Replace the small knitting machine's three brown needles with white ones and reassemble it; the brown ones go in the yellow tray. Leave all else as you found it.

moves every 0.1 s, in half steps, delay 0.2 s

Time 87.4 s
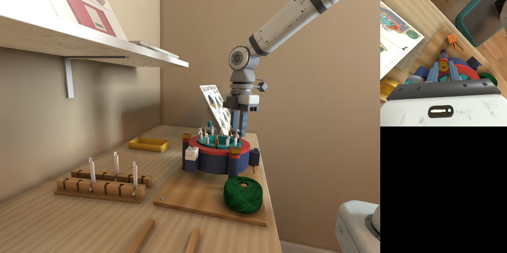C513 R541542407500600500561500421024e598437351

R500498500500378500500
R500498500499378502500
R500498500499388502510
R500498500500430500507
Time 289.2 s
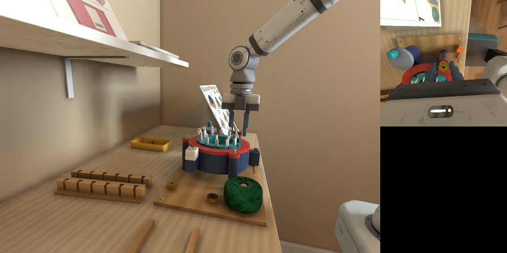C513 R541542406500600499599500488031e598437351

R500500500500494500500
hold
hold
R500500500500504500469
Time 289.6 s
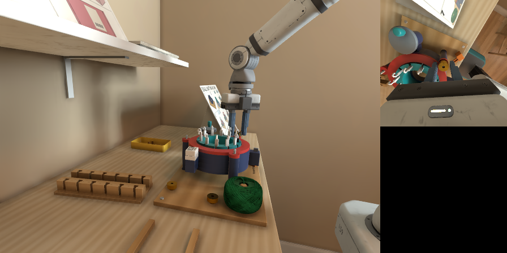C513 R541542406500600500598500522031e598437351

R500500500500514500500
R500500500500554500500
R500500500500598500500
R500500500500620500500
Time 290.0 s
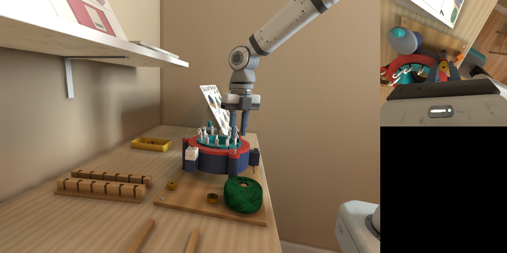C513 R541542406499600500598501518025e598437351

R500500500498624499500
R500500500498626499500
R502500501498626499500
R502500501499626497500
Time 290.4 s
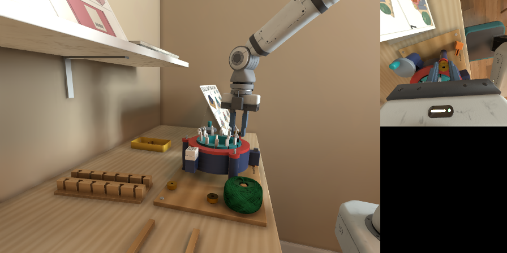C513 R541542406499600500583501445024e598437351

R502500501499626497500
R502500501498626499500
R500500500500626500500
R500500500500626500500
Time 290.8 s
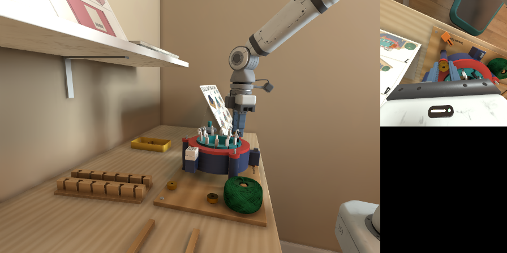C513 R541542407499600500508500400024e598437351

R500500500498626499500
R501500498498626499500
R501500498500626500500
R501500498500626500500
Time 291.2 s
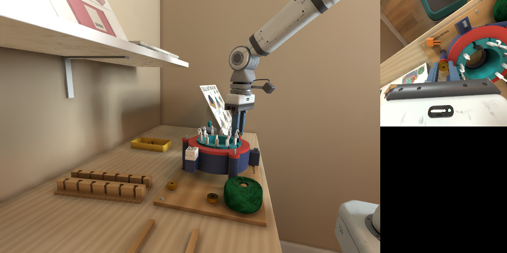C513 R541542407499600500427500431024e598437351

R501500498498626499500
R501500498498626499500
R500500500500624500500
R500500500500624500500
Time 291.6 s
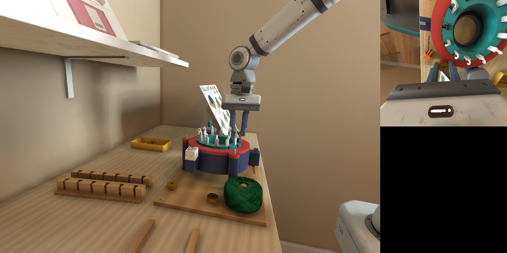C513 R541542407499600500401499514024e598437351

R500500500498626499500
R500500500498626499500
R500500500500626500500
R500500500501626498500
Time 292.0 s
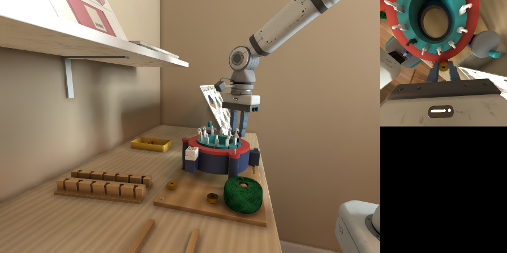C513 R541542407499600500449500586024e598437351

R500500500500618500510
R500500500500572500507
R503500499500518500500
R500500500500454500500
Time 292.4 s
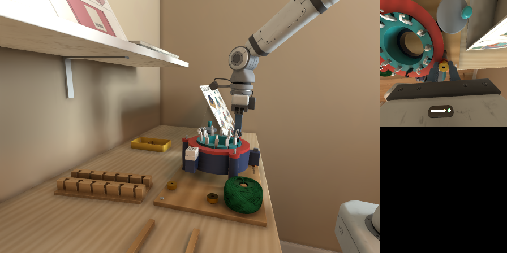C513 R541542407500600500533500594023e598437351

R500498500500408500500
R500500500500386500500
R500500500500382500500
R500500500500380500500
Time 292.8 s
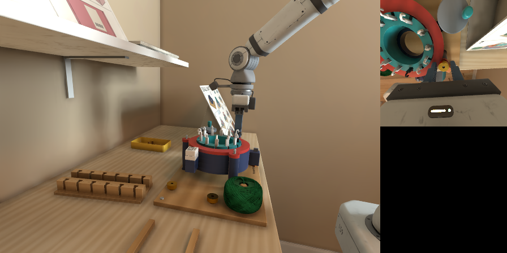C513 R541542407500600500513500599031e598437351

R500500500500380500500
R500500500499382502500
R500498500499382502500
R500498500500382500500
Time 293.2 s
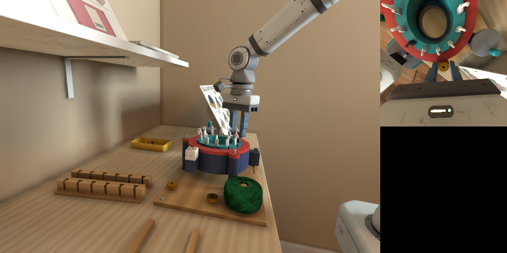C513 R541542407500600500434500575031e598437351

R500500500500380500500
R500500500500380500500
R500500500500382500500
R501500498500382500500
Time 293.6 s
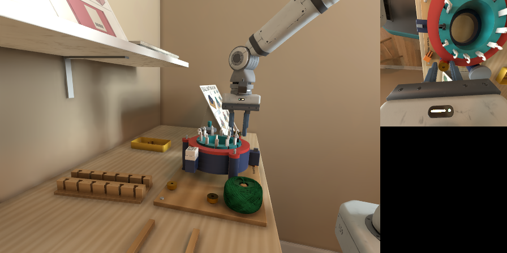C513 R541542406500600500400500501031e598437351

R500500500500380500500
R502500501500380500500
R500500500499382502500
R500500500499382502500
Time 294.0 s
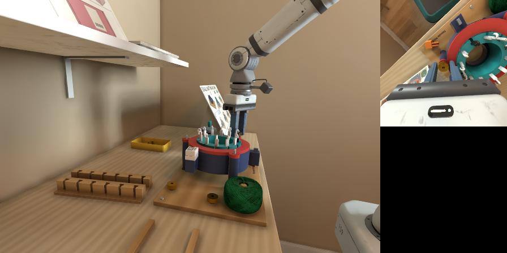C513 R541542406500600500434500425031e598437351

R500500500502382501500
R500500500502380501500
R500498500500380500500
R500498500500382500500
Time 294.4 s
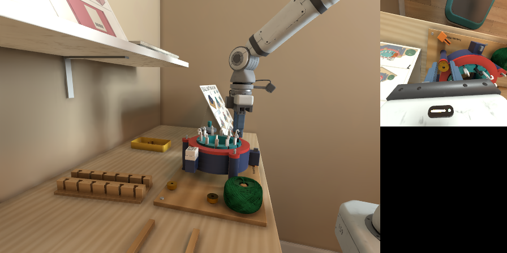C513 R541542407499600500512500401031e598437351

R500500500500390500500
R500500500500428500500
R500500500500470500500
hold
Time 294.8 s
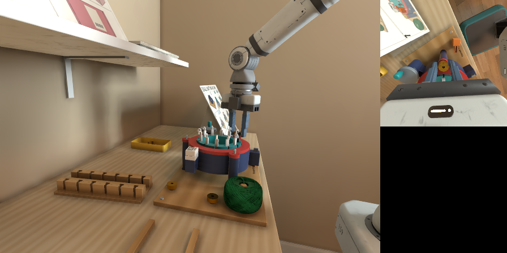C513 R541542406500600500581500442031e598437351

hold
R500500500500504500469
R500500500500514500500
R500500500500550500500
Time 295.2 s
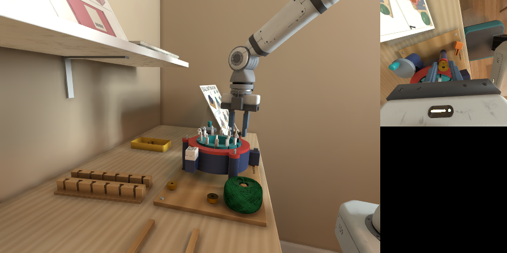C513 R541542406500600500588500453031e598437351

R502500501500588500500
R502500501500610500500
R502500501500614500500
R502500501500614500500
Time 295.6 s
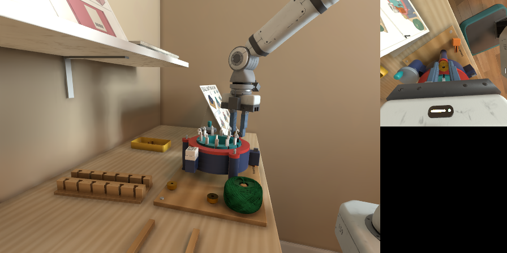C513 R541542406499600500568500427023e598437351

R502500501500612500500
R502500501500612500500
R503500499498614499500
R503500499498614499500
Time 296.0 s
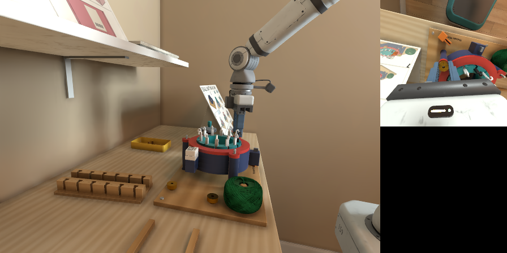C513 R541542407499600500494500400023e598437351

R503500499498614499500
R503500499498614499500
R501500498498614499500
R501500498498612499500
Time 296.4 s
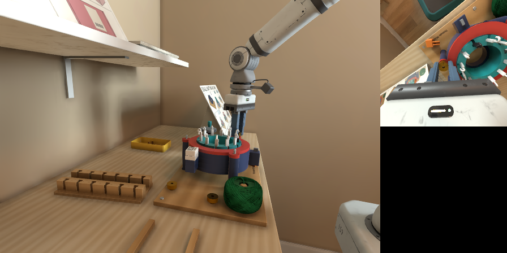C513 R541542407499600500424500436023e598437351

R501500498498608499500
R501500498498588499500
R501500498498564499500
R501500498498550499500
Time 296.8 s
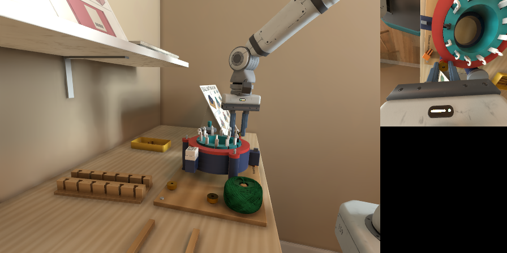C513 R541542407499600501400499510023e598437351

R501500498498546499500
R501500498498546499500
R501500498498546499500
R501500498498546499500
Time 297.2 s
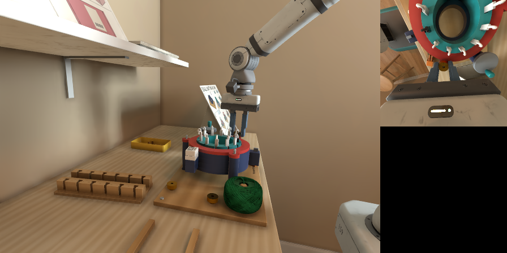C513 R541542407499600501413499549023e598437351

R501500498498546499500
R501500498498546499500
R501500498498546499500
R501500498498536499500
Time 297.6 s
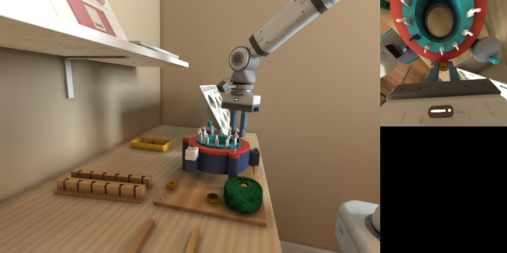C513 R541542407499600501433499574023e598437351

R500500500500492500500
hold
hold
hold
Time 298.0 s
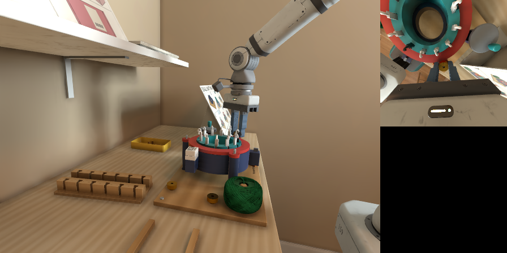C513 R541542407499600500447499585023e598437351

hold
R500500500500500500510
R500500500500500500508
hold
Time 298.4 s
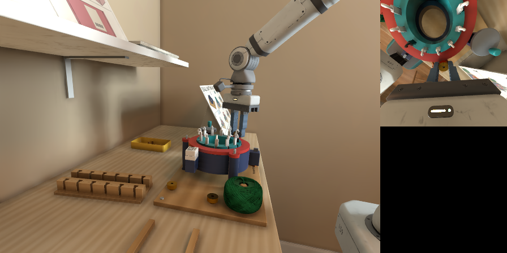C513 R541542407499600500443499582023e598437351

hold
hold
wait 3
R500484500
R500468500500496500500
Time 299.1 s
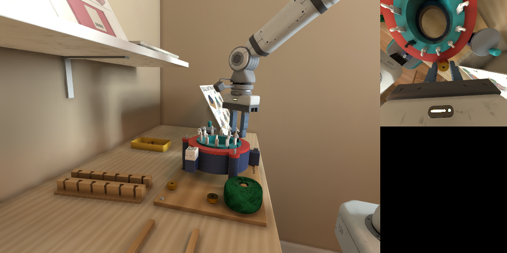C513 R541542407499600500443499582031e598437351

R500450500500484500500
R498444499500470500500
R489452491500462500500
R475468478500456500504
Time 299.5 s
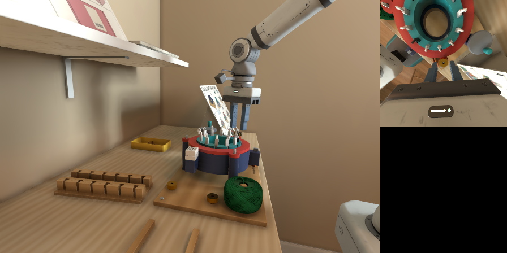C513 R541535407499600501437499578031e600436349

R454486462500448500500
R434496446500436500500
R415502431500424500500
R404502421498414499500
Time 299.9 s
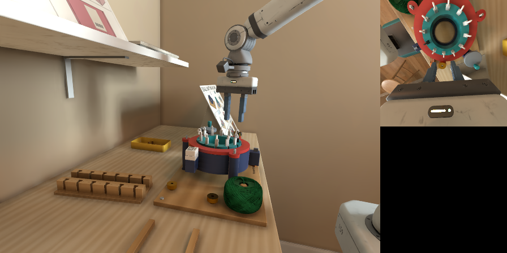C513 R535529401499600501415499552035e601435346

R399500417498408499500
R397502416500406500500
R400502415499408502500
R403502419497410501500
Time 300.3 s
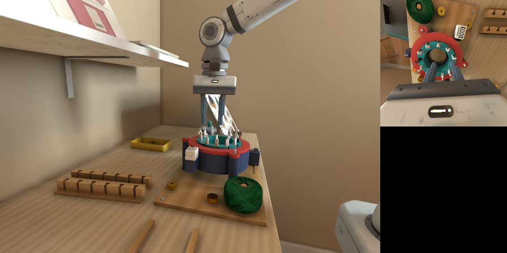C513 R515529385500600500400500492035e593437345

R413504430497418501500
R430514442499426502500
R456540462499432502500
R478564481500434500500
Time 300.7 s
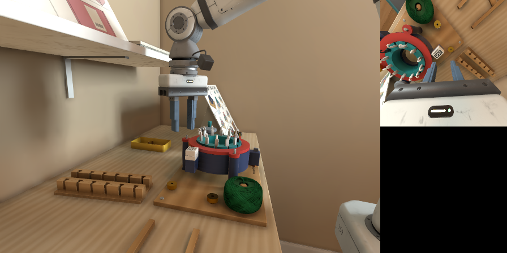C513 R496530369500600500423500436035e581440344

R494580495500438500500
R498580499499444502500
R502578501499460502500
R502574501500476500500
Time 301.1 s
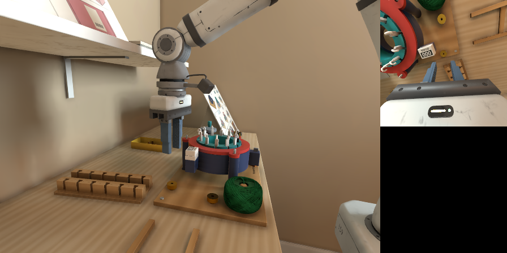C513 R492544365500600500460500408035e573444344

R500560500500490500500
R500542500
R500520500
hold
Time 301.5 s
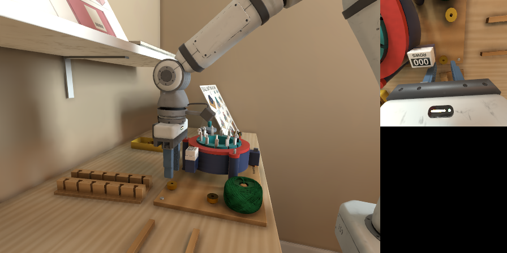C513 R492558365500600500475500403035e567447346

hold
hold
R500500500
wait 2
R500506500
R502514501
R502524501
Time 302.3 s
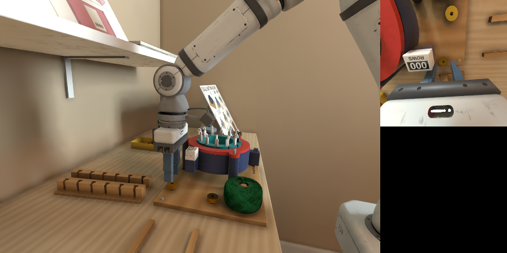C513 R492559365500600500475500403035e565448346

R502528501
R500526500
R500520500
hold
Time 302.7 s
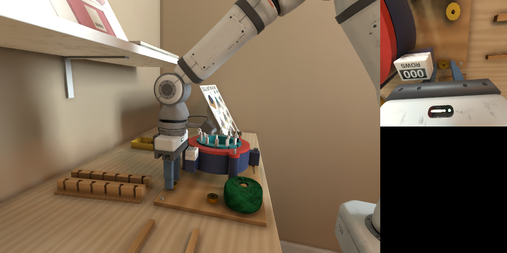C513 R492564365500600500475500403035e563449347

hold
hold
R500500500500500500465
hold
hold
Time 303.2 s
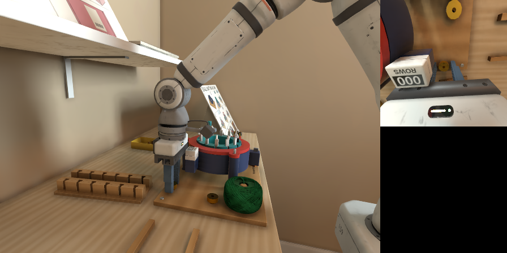C513 R492566365500600500475500403035e562450347

hold
hold
hold
hold
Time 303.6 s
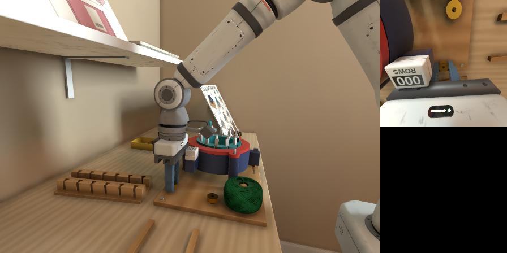C513 R492566365500600500475500403023e562450347

hold
R500484500
R500464500
R500432500
R500408500
R500398500
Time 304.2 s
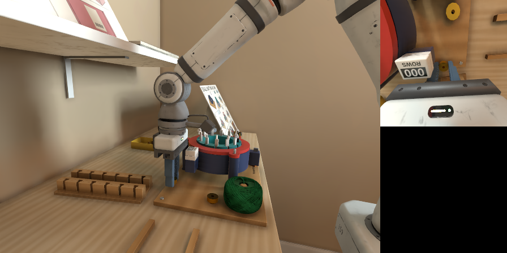C513 R492562365500600500475500403023e564449346

R500404500500496500500
R500428500500482500500
R500448500500466500500
R500458500500446500500
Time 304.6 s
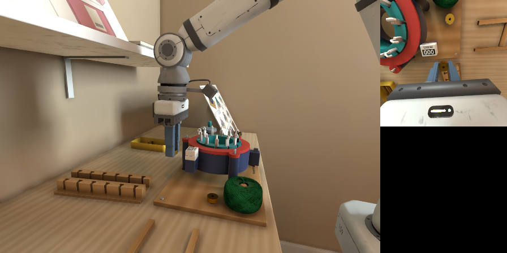C513 R492542365499600500477500403023e572444344

R499456502500426500500
R502456510500408500500
R505462522500396500500
R511478540500388500500
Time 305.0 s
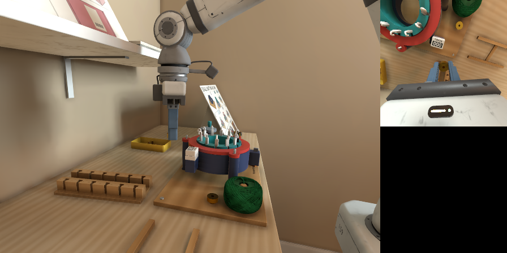C513 R492532365499600500520500402023e576442343

R515492555500386500500
R518500563501386498500
R520502564500386500500
R520502564500386500500
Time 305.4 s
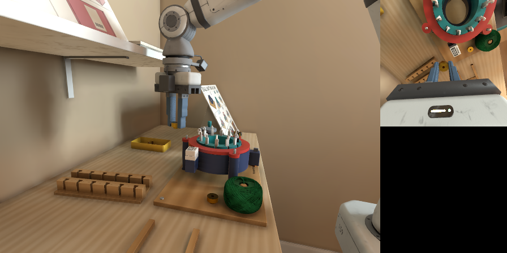C513 R494529374500600500584500446023e578442345

R518502563500388500500
R516502558502398501500
R515502550501410503500
R513500539500430500500
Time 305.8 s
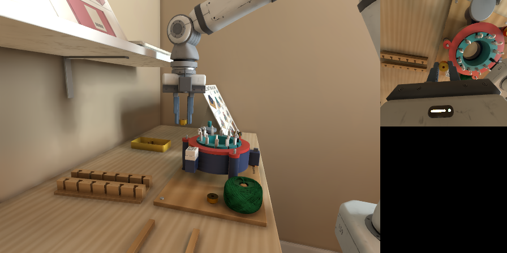C513 R498529387500600500598500522023e578443350

R509502528500448500500
R503508517500468500500
R503514508500484500500
R501512503
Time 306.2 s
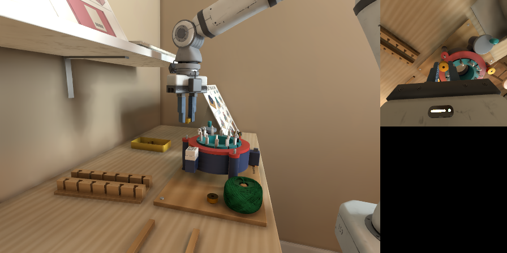C513 R500530395500600500577500563023e578443353

hold
hold
hold
hold
hold
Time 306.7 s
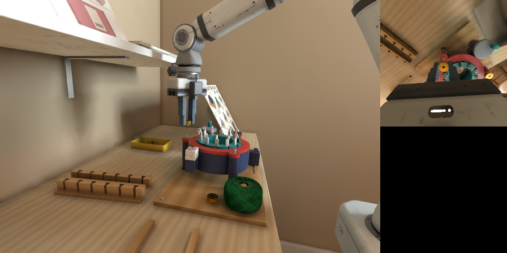C513 R500531395500600500575500566023e577444354

hold
R500512500
R499526502
R499534502
R500530500
R501518498
hold
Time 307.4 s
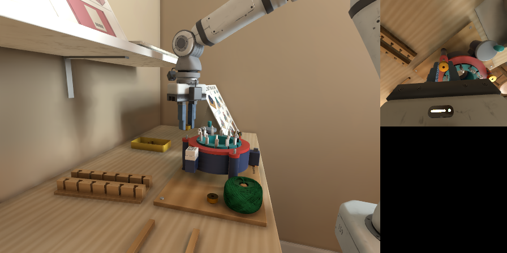C513 R500536396500600500575500566023e576445355

hold
hold
R500502500
R500506500
R502508501
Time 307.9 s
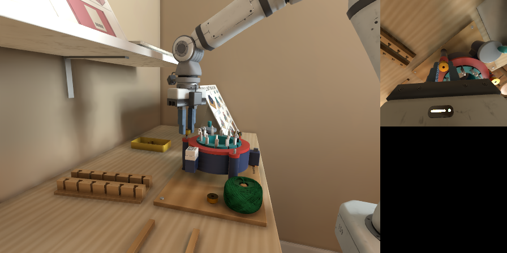C513 R500538396500600500575500566023e575445355

R502508501
R500508500
R500508500
R500506500
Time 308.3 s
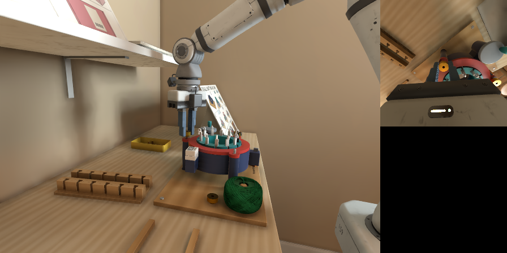C513 R500540396500600500575500566023e575445355

hold
R500502500
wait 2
R500502500500548500500
R500502500500596500500
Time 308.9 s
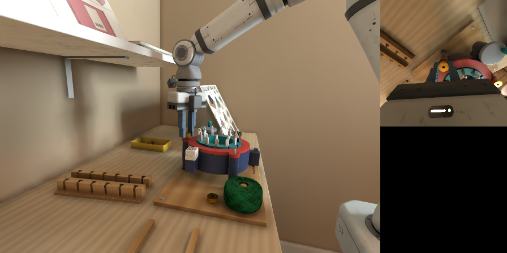C513 R500541396500600500575500566023e574445355

R500502500500620500500
R500502500500622500500
R500502500500622500500
R500502500500622500500
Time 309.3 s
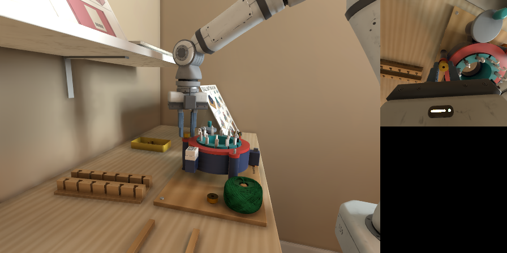C513 R500541396500600500600500509023e574445355

R500502500501622498500
R500502500501624498500
R500502500500622500500
R500502500500622500500
